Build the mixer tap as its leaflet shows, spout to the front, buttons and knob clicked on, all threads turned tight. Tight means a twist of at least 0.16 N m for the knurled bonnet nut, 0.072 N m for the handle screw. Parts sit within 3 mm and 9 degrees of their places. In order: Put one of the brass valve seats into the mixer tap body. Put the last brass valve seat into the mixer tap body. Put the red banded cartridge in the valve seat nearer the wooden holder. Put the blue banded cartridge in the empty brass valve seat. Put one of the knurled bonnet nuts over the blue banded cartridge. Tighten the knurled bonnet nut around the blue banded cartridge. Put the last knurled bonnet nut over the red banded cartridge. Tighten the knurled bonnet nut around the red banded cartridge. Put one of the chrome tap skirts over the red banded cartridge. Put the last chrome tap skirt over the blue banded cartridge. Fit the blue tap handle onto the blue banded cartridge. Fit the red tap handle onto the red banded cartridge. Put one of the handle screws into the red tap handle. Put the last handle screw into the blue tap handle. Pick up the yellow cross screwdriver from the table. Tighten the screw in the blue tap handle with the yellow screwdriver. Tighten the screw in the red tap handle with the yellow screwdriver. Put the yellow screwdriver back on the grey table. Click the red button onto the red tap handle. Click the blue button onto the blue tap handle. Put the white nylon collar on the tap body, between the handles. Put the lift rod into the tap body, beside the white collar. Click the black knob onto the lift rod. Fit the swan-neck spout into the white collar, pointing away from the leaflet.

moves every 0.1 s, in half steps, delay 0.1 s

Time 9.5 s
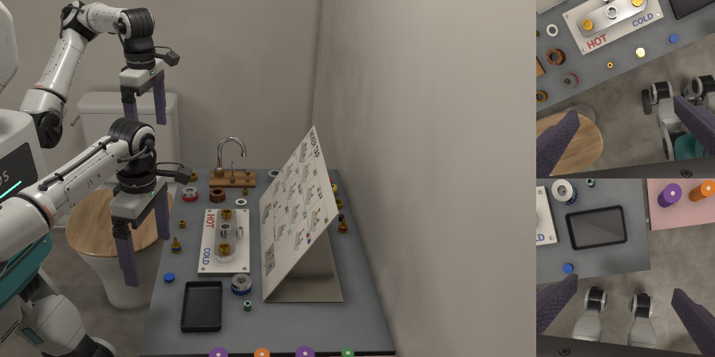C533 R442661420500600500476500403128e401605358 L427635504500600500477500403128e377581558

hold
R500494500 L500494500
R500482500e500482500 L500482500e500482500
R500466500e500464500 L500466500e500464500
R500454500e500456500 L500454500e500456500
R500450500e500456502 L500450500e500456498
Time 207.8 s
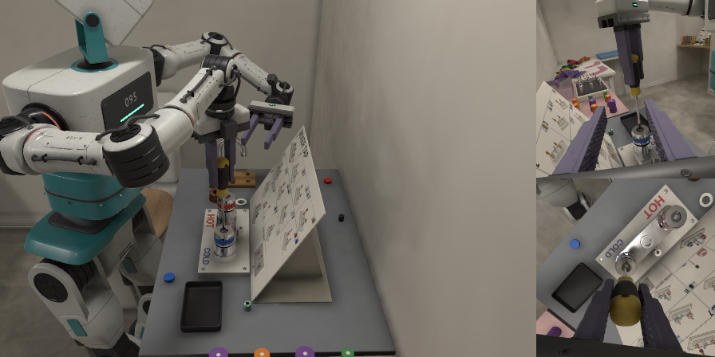C533 R473650477500600500572500569033e447594407 L491646517471513405404500529053e454616626

R498500498500384498500
R500504498500384500500e502514498
R500506498500392500500
R502510498500432500500
R500512498500484500500
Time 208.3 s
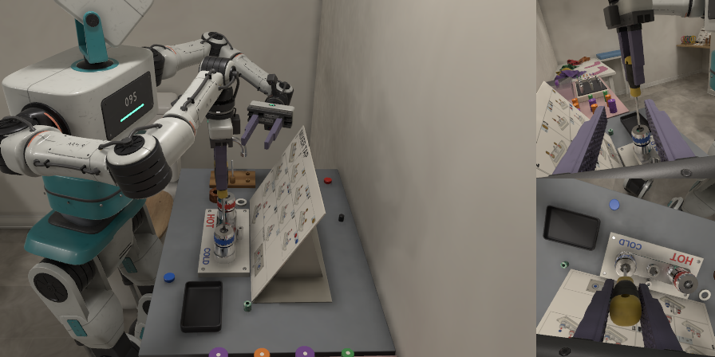C533 R473651476500600500478500598033e447599407 L491646517471513405404500529053e454616626

R500508500500546500500
R502504502498592500500
R502504502498614500500e498484502
R502504502498618500500
R502504500498618498500
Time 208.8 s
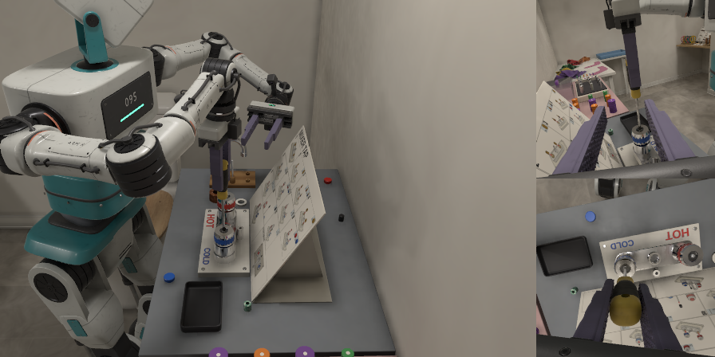C533 R473652477499600501540500592033e447598407 L491646517471513405404500529053e454616626

R502504500498618500500e496480500
R502504498498620500500
R502504498498620500500
R502504498498618500500e496480502
R502506496498618502500
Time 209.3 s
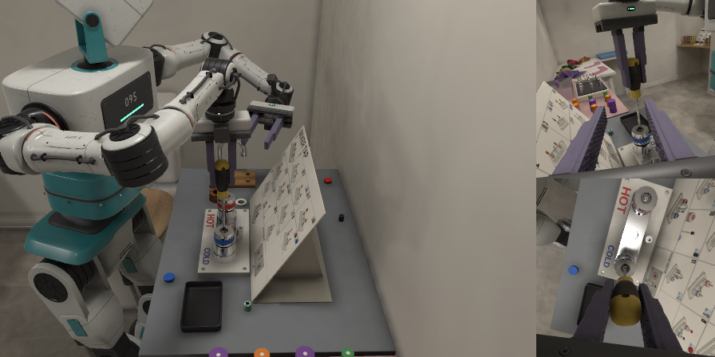C533 R473652477501600501600499506033e446594407 L491646517471513405404500529053e454616626

R502504496498618502500e494476502
R502504496498618502500
R500504496498620502500
R500504496498620502500e494478502
R498504496500618502500
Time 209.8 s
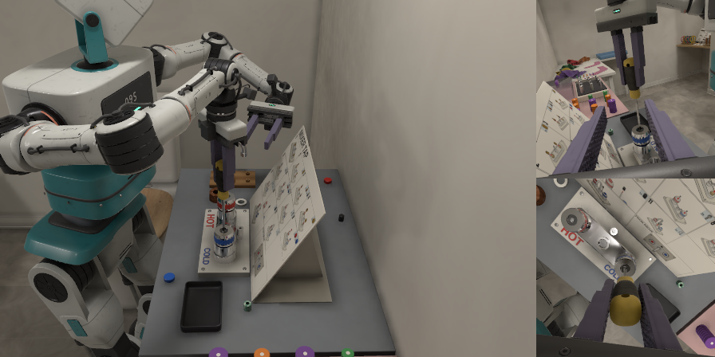C533 R474652477501600500551500414033e445588407 L491646517471513405404500529053e454616626

R498506496500618502500e492478502
R496504496500618502500
R496504498500618502500e490474504
R496506498500618502500
R496504498500618502500
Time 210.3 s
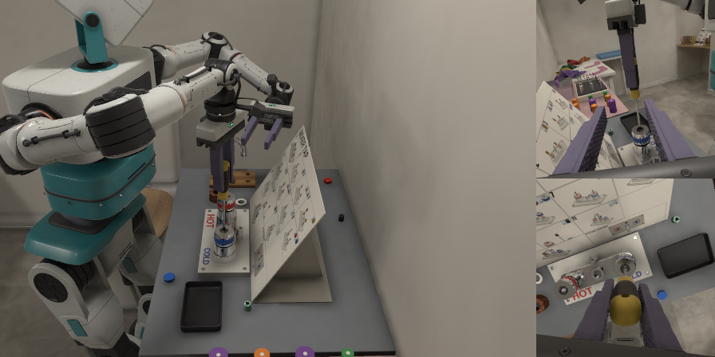C533 R474652476501600500446500416033e442581408 L491646517471513405404500529053e454616626

R496504500500616502500e488470506
R496504500502608502500
R498504500502570500500
R498504500500526500500
hold
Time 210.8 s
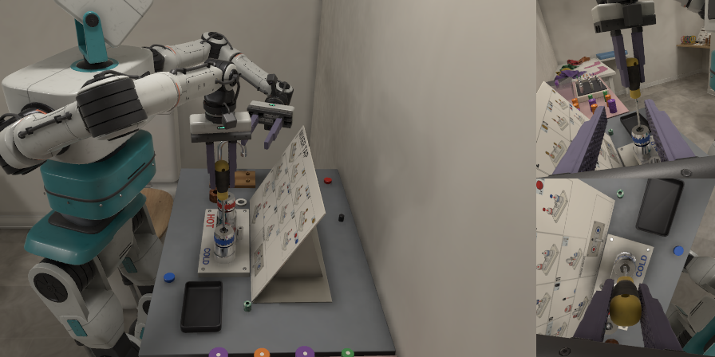C533 R473652475500600500401500485033e440575409 L491646517471513405404500529053e454616626

hold
R500496500
R500488500500492500500
R502488502500452500500
R502494502500408500500e508520494
R502500500500388500500
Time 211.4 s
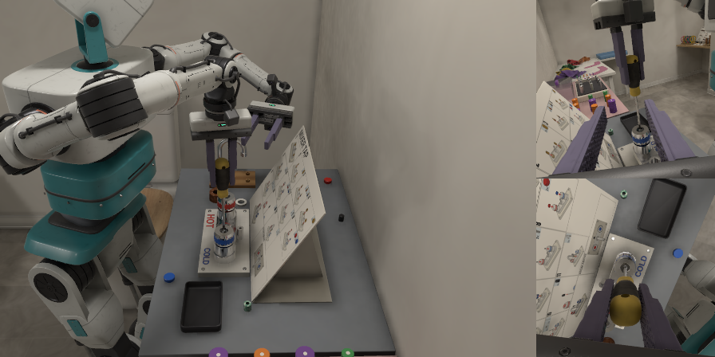C533 R474651476500600500404500471033e440575409 L491646517471513405404500529053e454616626

R502500502500384500500
R502500502500384500500e512524498
R500500502500384500500
R500500502500384500500
R500500502498384500500e510522502
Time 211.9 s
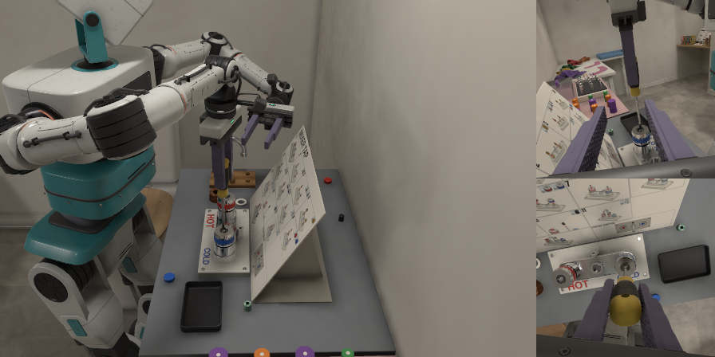C533 R474651476500600500481500402033e443583407 L491646517471513405404500529053e454616626

R500500504498384500500
R498500504500384500500
R498500502500384500500e506520498
R498500500500384500500
R498500500500382500500
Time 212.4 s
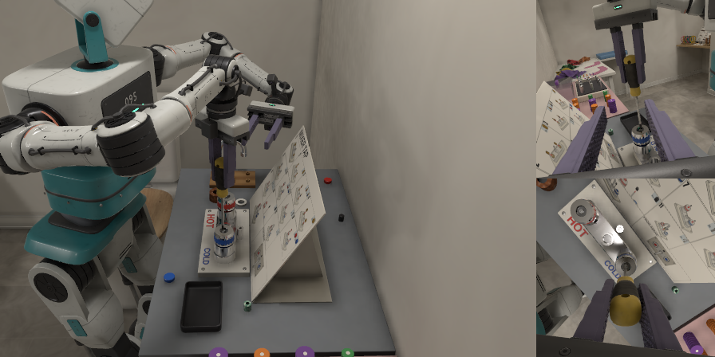C533 R474651477500600500579500438033e445589407 L491646517471513405404500529053e454616626

R498500500500382500500e504514500
R498500500500384498500
R496498500500384498500
R496500500500384500500
R498500500500384500500
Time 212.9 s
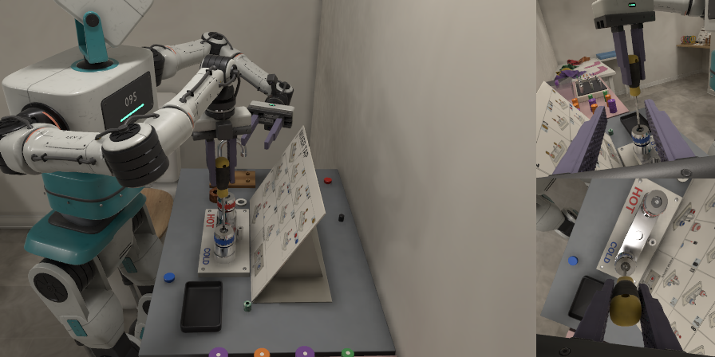C533 R473651477500600500591500542033e447594407 L491646517471513405404500529053e454616626

R500500498500384500500e502510500
R498500498500384500500
R500502496500384500500e498500496
R500506498500392500500e496490496
R500510498500432500500
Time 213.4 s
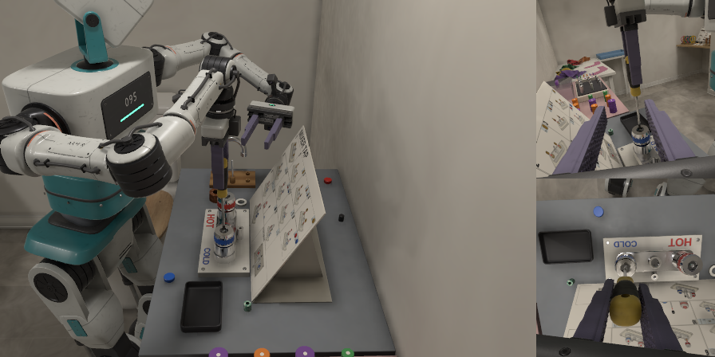C533 R473651476500600500504500600033e447598407 L491646517471513405404500529053e454616626

R500512500500484500500
R500508500500546500500
R502506500500594500500
R502504502500614500500e496484500
R502504502498618500500
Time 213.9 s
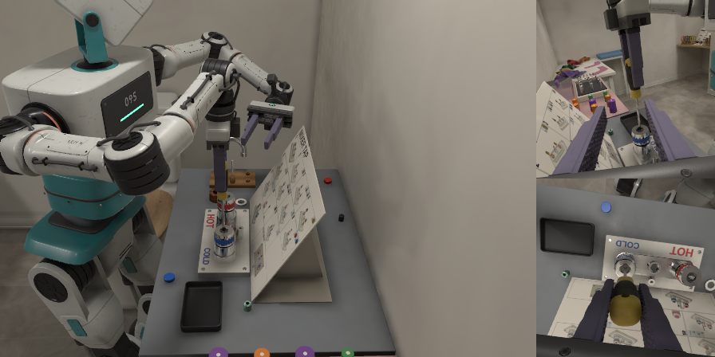C533 R473652476499600501509499600033e447597407 L491646517471513405404500529053e454616626

R502504502498618500500
R502504500498618500500e496480502
R502504498498618500500
R502504498498618500500
R502504498498618500500e494476502
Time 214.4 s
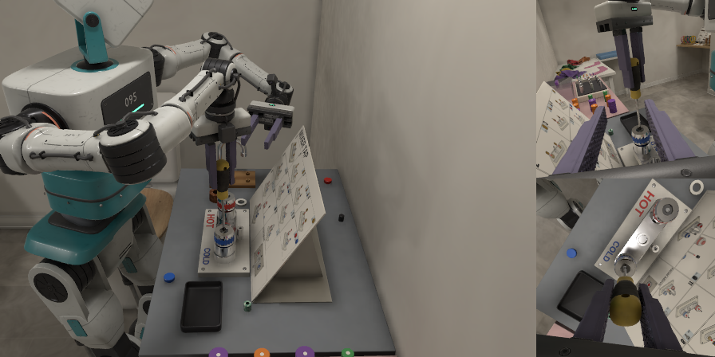C533 R473652477500600501592500538033e446592407 L491646517471513405404500529053e454616626

R502504498498618502500
R502504496498620502500
R502504496498618502500
R500504496500618502500
R500504496500618502500
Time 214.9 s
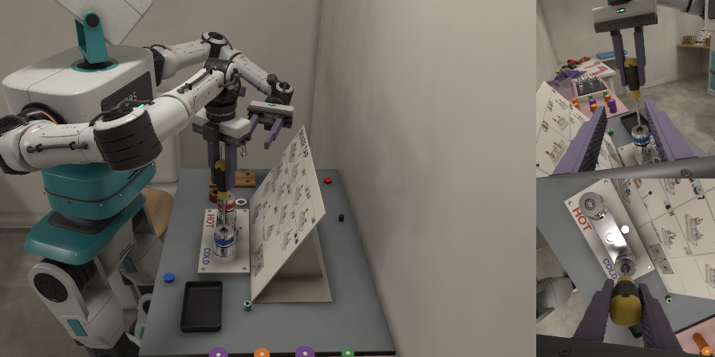C533 R474652477501600501576500435033e444587407 L491646517471513405404500529053e454616626

R498504496500618502500
R498504496500618502500e492476506
R498504498500618502500
R498504498500618502500
R498504498500618502500e490472508
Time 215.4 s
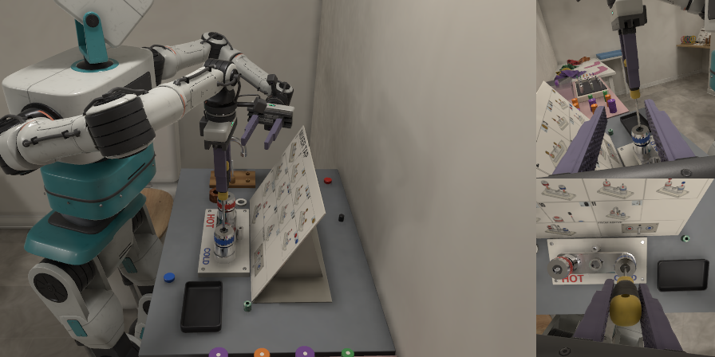C533 R474652476501600500476500403033e442581408 L491646517471513405404500529053e454616626

R496504498500618502500
R496504500500618502500
R496504500500608500500e484460514
R498504500500568500500
hold
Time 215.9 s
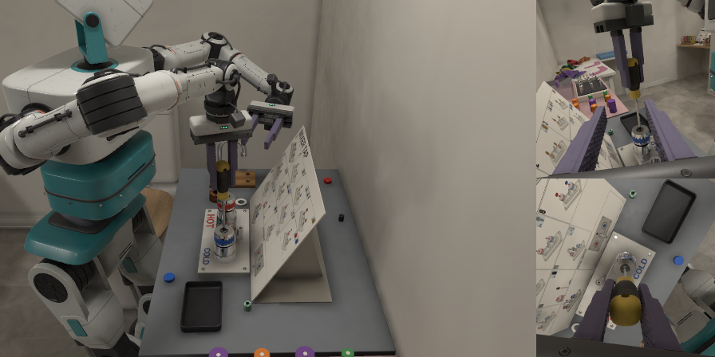C533 R474652475500600500403500475033e439572410 L491646517471513405404500529053e454616626

R500504500500504500500
hold
hold
R500496500
R500488500500492500500
R502486502502452500500
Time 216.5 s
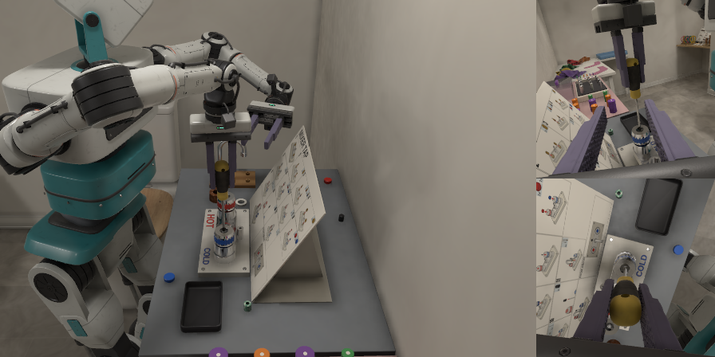C533 R473652475500600499401500486033e438571411 L491646517471513405404500529053e454616626

R502494502500408500500e510520492
R502500500500388500500
R502500502500384500500
R502500502500384500500e512528496
R502500502498384500500
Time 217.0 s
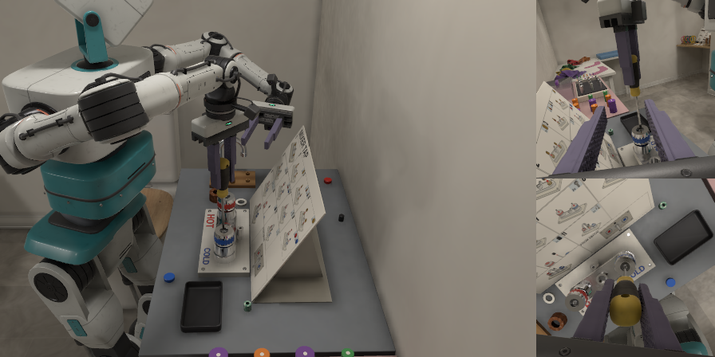C533 R474651476500600500441500419033e440577408 L491646517471513405404500529053e454616626

R500500502498384500500
R498500504500384500500e510524496
R500500502500384500500
R498500502500384500500
R498500502500384500500e508522500
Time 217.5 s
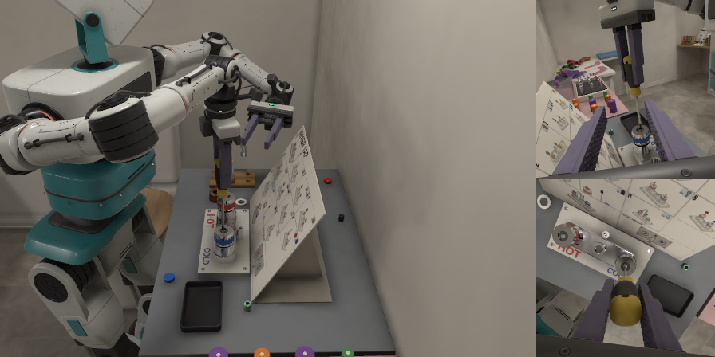C533 R474651476500600500545500411033e443584408 L491646517471513405404500529053e454616626

R498500502500384500500
R498498502500382498500
R498500500500382500500e506518498
R498500498500384500500
R498500500500384500500
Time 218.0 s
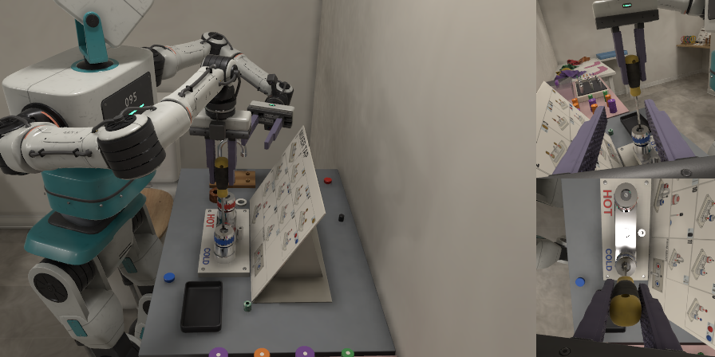C533 R473651477500600500600500500033e445590407 L491646517471513405404500529053e454616626

R496500500500384498500e504518500
R498500500500384498500
R498500498500384500500
R500500498500384500500e504514500
R500504496500384500500
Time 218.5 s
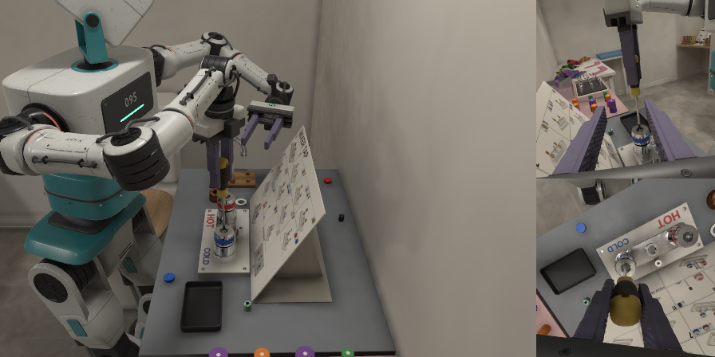C533 R473651477500600500546500589033e447596407 L491646517471513405404500529053e454616626

R500506498500392500500
R500510498500432500500
R500510500500484500500
R500508500500546500500
R500506502500592500500e496486498
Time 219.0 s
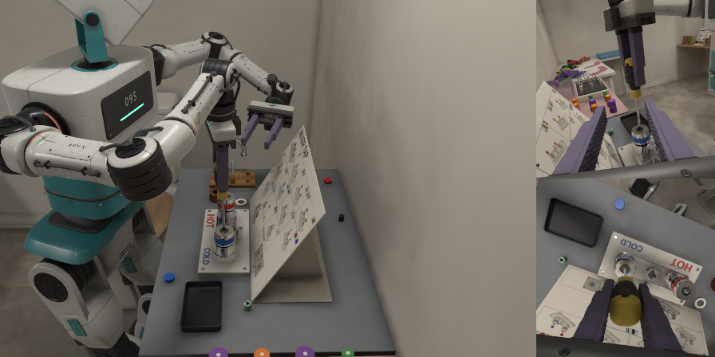C533 R473652476499600500476499597033e448600407 L491646517471513405404500529053e454616626

R502504502498614500500
R502504502498618500500
R502504500498618500500e496482500
R502504500498618500500
R502504500498618500500
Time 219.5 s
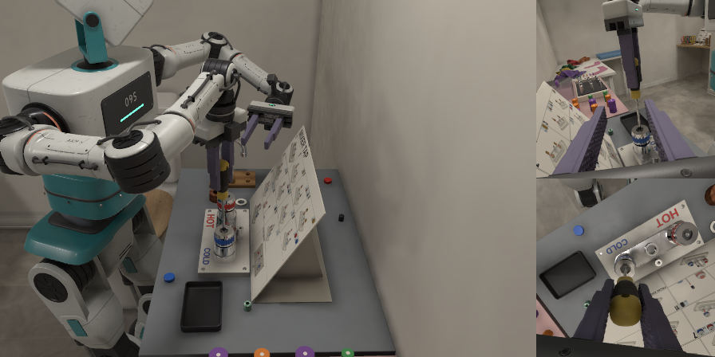C533 R473653477500600501567500574033e447596407 L491646517471513405404500529053e454616626

R502504498498618500500e496478502
R502504498498620500500
R502504498498620500500
R502504496498618502500e494478502
R502504496500618502500
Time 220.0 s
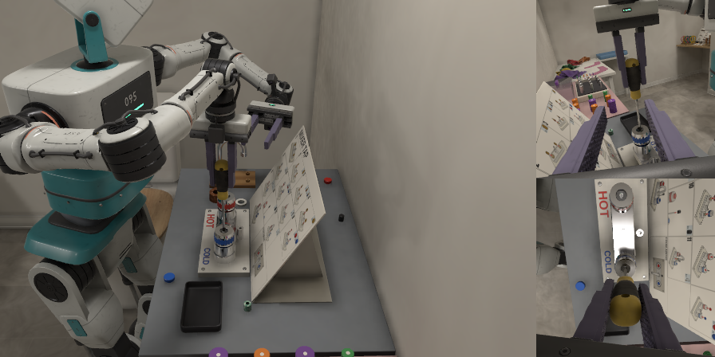C533 R474653477501600501596499473033e446591407 L491646517471513405404500529053e454616626

R500504496500618502500
R500504496498618502500e494476504
R500504496498618502500
R498504496500618502500
R498504496500616502500e490474504
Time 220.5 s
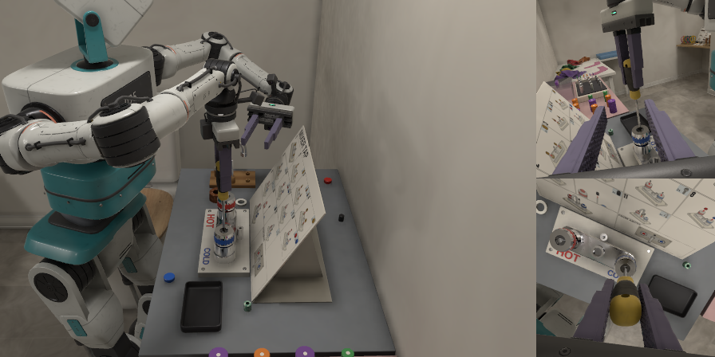C533 R474653476501600500519500402033e444585407 L491646517471513405404500529053e454616626

R498504498500616502500
R496504498500618502500
R496504498500618502500e488470506
R496504498500618502500
R496504500500610500500
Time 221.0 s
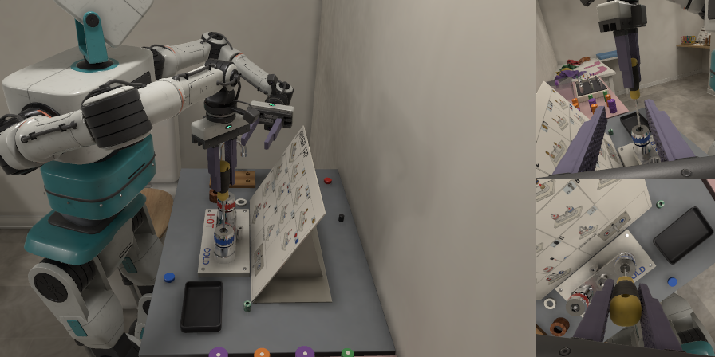C533 R474653476500600500422500438033e441577409 L491646517471513405404500529053e454616626

R498504500500568500500
hold
R500504500500504500500
R500504500500502500500
hold
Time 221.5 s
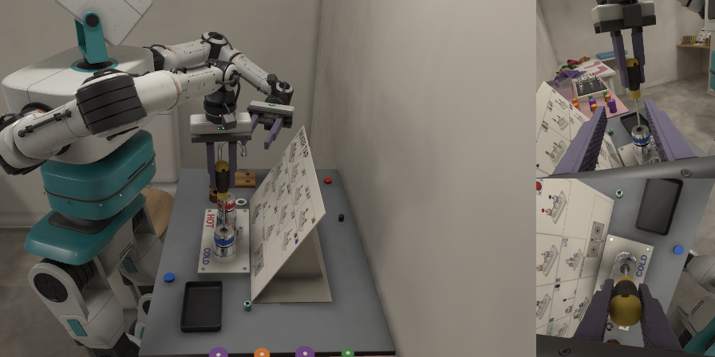C533 R473653475500600500401500485033e439574410 L491646517471513405404500529053e454616626

hold
R500496500
R500488500500492500500
R500488502500450500500e502504498
R502494502500408500500e508518494
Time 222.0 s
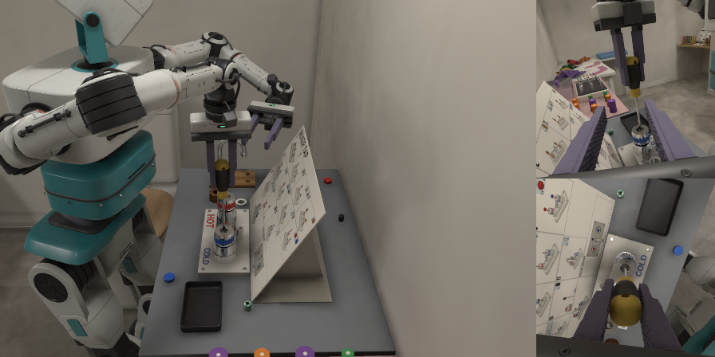C533 R474651475500600500402500479033e439574410 L491646517471513405404500529053e454616626

R502498502500388500500
R502500500500384500500
R502500502500384500500e512526496
R500500504500384500500
R500500504498384500500
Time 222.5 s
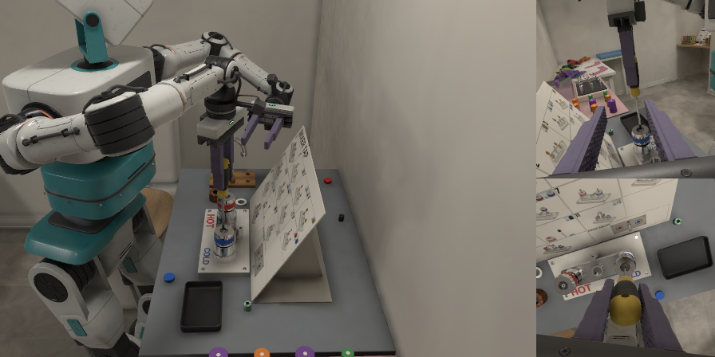C533 R474651476500600500470500404033e442581408 L491646517471513405404500529053e454616626

R500500502498384500500e508522500
R500500502500384500500
R498500502500384500500
R498500502500384500500e508522498
R498500502500384500500
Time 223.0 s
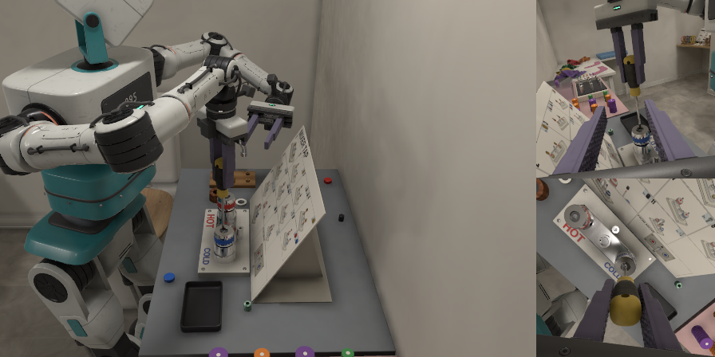C533 R474651477500600500571500430033e445588407 L491646517471513405404500529053e454616626

R498500502500384500500e506516500
R498500500500384500500
R496500500500382500500
R496500500500382498500e504518500
R498500498500384498500
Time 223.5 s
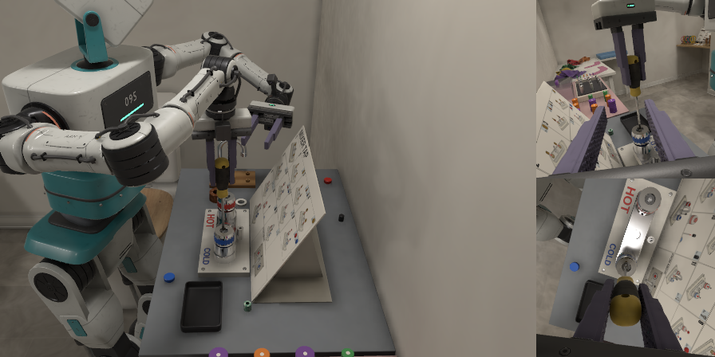C533 R473651477500600500595500532033e446593407 L491646517471513405404500529053e454616626

R498500498500384500500
R500500498500384500500e504514502
R500500498500384500500
R500502498500384500500
R498506498500392500500e496494494
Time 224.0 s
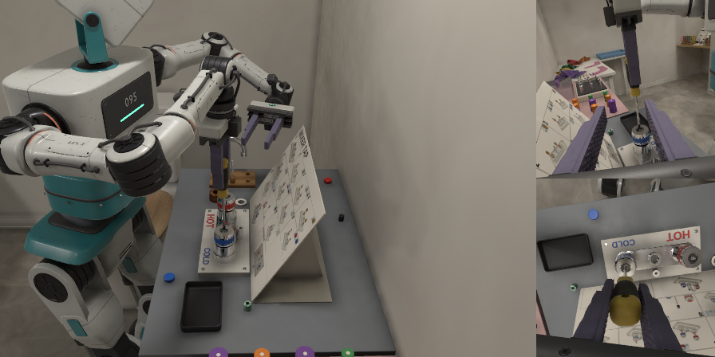C533 R473651476500600500514500599033e447598407 L491646517471513405404500529053e454616626

R500510498500432500500
R500510498500484498500
R500508502500546500500e498492500
R502506502500594500500e496482500
R502504502500614500500
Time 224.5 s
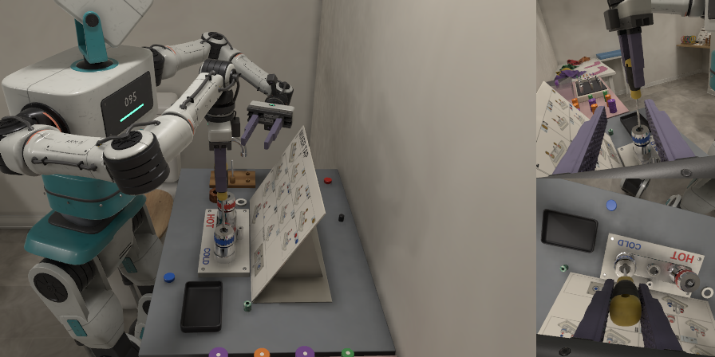C533 R473653476500600500498500600033e447597407 L491646517471513405404500529053e454616626

R502504500500618500500
R502504500498618500500e496480502
R502504500498618500500
R502504500498618500500
R502504498498618500500e496478504
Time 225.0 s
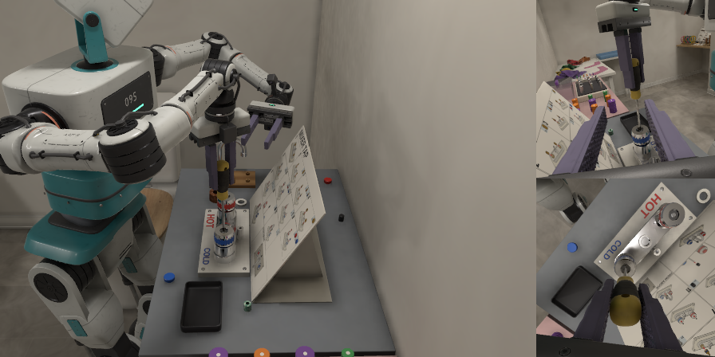C533 R473653477500600501588499548033e446592407 L491646517471513405404500529053e454616626

R504504498498618502500
R502504498498618502500
R502504496498618500500
R500504496498618500500
R500504496500618502500
